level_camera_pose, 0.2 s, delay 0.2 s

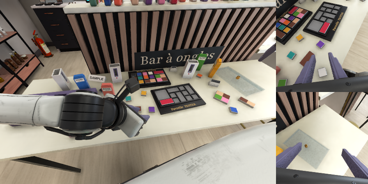R 618 249 383, 43 79 44, 72 0 -70, 128. L 14 361 207, 41 80 44, 73 0 -68, 41. Base. Camera 430, 0 74 67, 100 0 0
R655562346543579544572500430128 L503590302541580544573500432041 B500500500

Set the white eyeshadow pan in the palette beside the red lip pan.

L497593296536578551582499443041
